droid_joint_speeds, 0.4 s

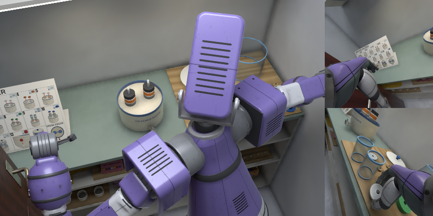R joints 100 109 -140 109 43 1 24, 222 -453 28, 2 0 -100, 98 20 2, 45, tips 15 15 124, 24 75 125, 6 75 126, -10 40 66. L joints 21 60 24 127 63 -96 21, 392 376 312, 0 0 -100, -100 0 0, 96, tips 15 12 123, 21 -106 124, 4 -106 125, -13 -107 122. Torso joints 497. Base. Camera -337 417 1307, 51 -36 -78, -61 -80 -3

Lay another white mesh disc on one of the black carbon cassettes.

[-0.92, 0.12, 0.93, 0.27, 0.06, 0.01, 0.13, 0.70, 0.000, 0.005, 0.000, -0.001, -0.004, -0.001, 0.000, -0.007, -0.003, 0.000, 0.000, -0.007, 0.00, 0.00, 0.00, 0.00, 0.00, 0.00, 0.00, 0.00, 0.000, 0.000, 0.000, 0.000, 0.000, 0.000, 0.000, 0.000, 0.000, 0.000, 0.000, 0.000, 0.000, 0.000, 0.000, 0.000]
